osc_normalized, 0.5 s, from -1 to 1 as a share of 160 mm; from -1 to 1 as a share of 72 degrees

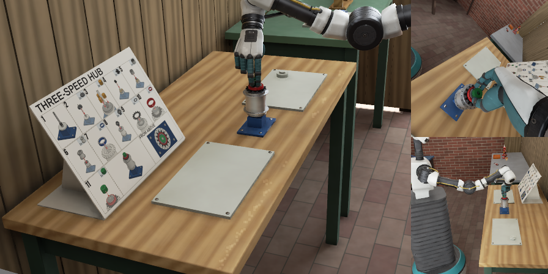R 625 -280 151, 0 0 -100, 22 98 0, 23, tips 15 27 125, 24 65 126, 7 65 125, -10 40 66, -21 39 59. Base. Camera 751 1228 735, 2 -89 -45, -100 1 -6

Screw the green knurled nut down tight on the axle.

[-0.005, 0.001, -0.002, 0.002, -0.002, -0.629, 0.96, 0.026, 0.192, -0.091, -0.017, -0.103, -0.042, -0.005, -0.094, -0.043, 0.001, -0.001, -0.030, 0.003, 0.008, -0.027, 0.000, 0.000, 0.000]
